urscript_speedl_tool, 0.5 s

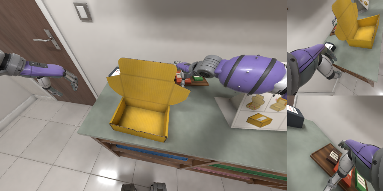R 204 384 467, -7 97 22, -28 -23 93, 96, tips 16 -34 109, 21 128 109, 4 129 110, -12 128 107. L -320 293 273, 0 100 0, -76 0 -64, 39, tips 15 -20 124, 21 -74 125, 4 -74 125, -13 -75 122. Base. Head 0 50. Camera 1316, 0 77 64, 100 0 0

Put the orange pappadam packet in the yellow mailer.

speedl(in_tool([-0.120, 0.062, 0.010, 0.29, -0.06, 0.48]), a=5) # right
rq_move(0) # right
set_thumb([0.000, 0.003, 0.004]) # right
set_index([0.001, -0.009, 0.007]) # right
set_middle([0.000, -0.012, 0.008]) # right
set_ring([0.000, -0.009, 0.007]) # right
speedl(in_tool([0.000, 0.000, 0.000, 0.00, 0.00, 0.00]), a=5) # left
rq_move(150) # left
set_thumb([0.000, 0.000, 0.000]) # left
set_index([0.000, 0.000, 0.000]) # left
set_middle([0.000, 0.000, 0.000]) # left
set_ring([0.000, 0.000, 0.000]) # left
set_base([0.000, 0.000, 0.000])
set_head([0.00, 0.00])
